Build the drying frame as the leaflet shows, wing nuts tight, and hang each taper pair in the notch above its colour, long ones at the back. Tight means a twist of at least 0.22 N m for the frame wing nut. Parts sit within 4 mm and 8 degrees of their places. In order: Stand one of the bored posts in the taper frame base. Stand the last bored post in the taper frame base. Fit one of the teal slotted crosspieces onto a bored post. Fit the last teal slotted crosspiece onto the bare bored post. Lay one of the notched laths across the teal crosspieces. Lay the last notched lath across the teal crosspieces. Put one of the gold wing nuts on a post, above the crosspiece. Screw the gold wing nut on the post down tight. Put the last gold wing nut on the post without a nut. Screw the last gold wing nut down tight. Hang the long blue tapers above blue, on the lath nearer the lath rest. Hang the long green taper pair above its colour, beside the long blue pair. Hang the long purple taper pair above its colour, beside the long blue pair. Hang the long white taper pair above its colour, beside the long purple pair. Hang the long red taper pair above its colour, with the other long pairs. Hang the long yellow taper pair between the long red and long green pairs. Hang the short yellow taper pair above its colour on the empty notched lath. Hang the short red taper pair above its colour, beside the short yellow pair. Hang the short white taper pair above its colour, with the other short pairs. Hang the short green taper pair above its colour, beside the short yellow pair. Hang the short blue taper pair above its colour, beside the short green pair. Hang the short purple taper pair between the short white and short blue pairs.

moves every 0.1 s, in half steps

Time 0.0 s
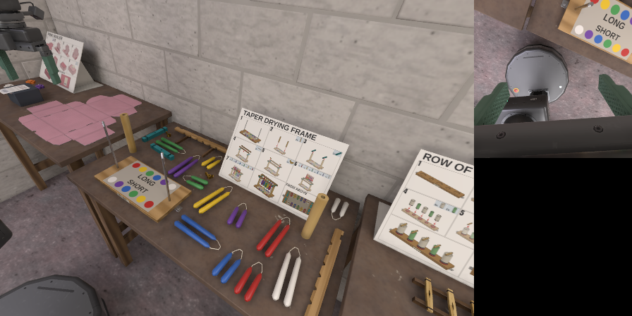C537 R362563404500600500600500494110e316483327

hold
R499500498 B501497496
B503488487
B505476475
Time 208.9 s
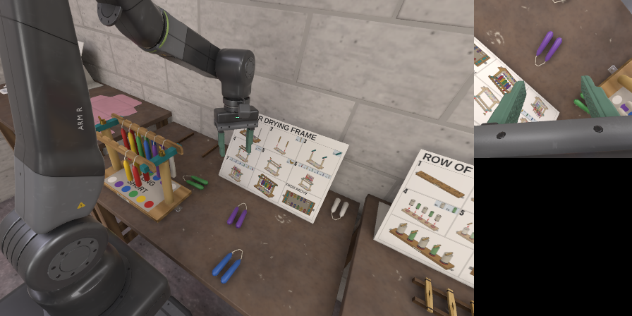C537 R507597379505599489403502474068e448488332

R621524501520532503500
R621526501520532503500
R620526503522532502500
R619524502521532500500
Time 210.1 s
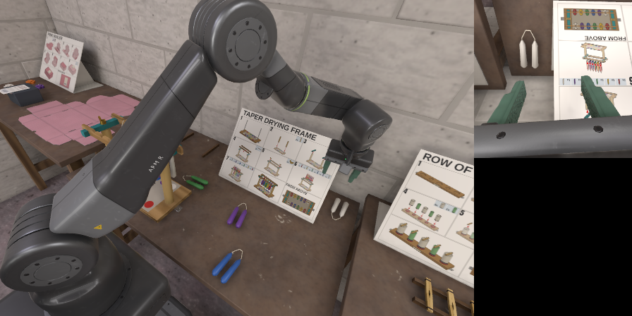C537 R589613380516594530411500546068e499517339

R591562501514524492500
R564584502510518493500
R532602501
R508612502
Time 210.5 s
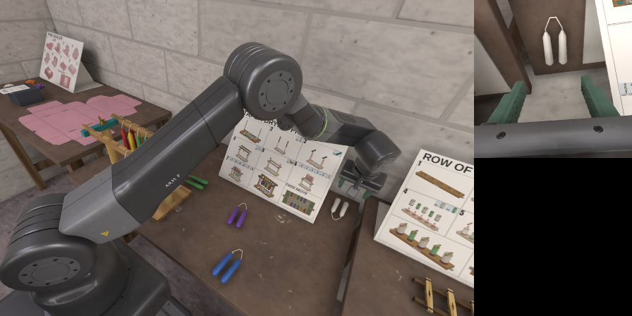C537 R604630380524591534419500558068e510531340

R501610506502502499500
R503598510
R503572510
R502546508
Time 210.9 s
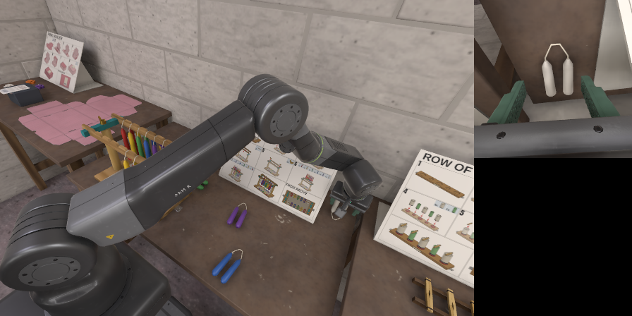C537 R605652381524591534419499559068e517544344

R499520503
R497506499
hold
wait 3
R496496500
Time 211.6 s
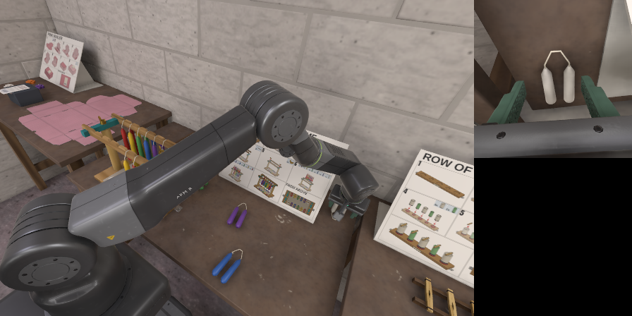C537 R606655382524591534419500559068e518546344

hold
hold
R497496499
hold
R497494499
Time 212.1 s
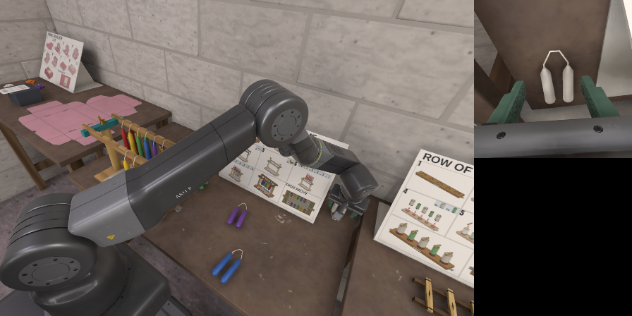C537 R605654382524591534419500559068e517546344

R496480500
R496458500
R495432503
R493414504498500501500
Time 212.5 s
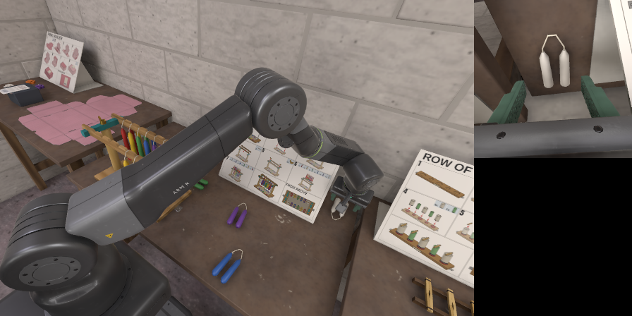C537 R605643382525591534419500559068e515540344

R490398503496500502500
R490392503
R488390507496500502500
R481390510495500503500
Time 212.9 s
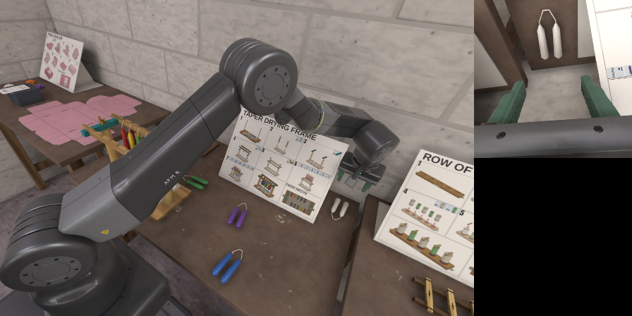C537 R603623383523592532419500559068e508529342

R470394516493500504500
R460400522490500507500
R452406528489500508500
R445410532487500509500
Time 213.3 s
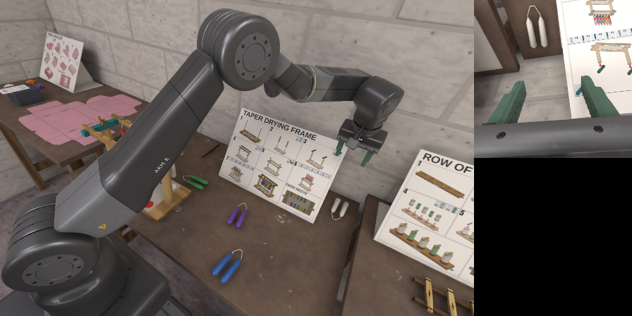C537 R595601388519595526419500559068e499520343

R447418528487500509500
R454430525489500508500
R466448521492500507500
R477466512496500505500
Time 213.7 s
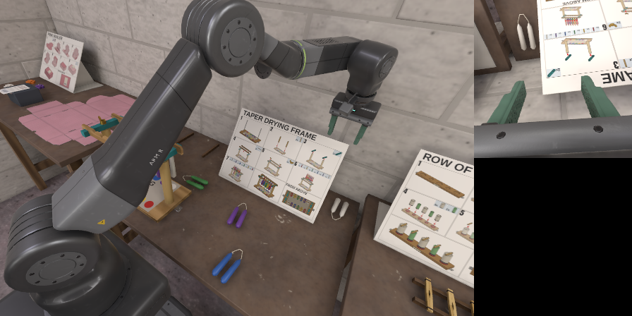C537 R585585394514597518419500559068e493516346

R487484505
hold
R497498499
hold
B500499500
B500492500
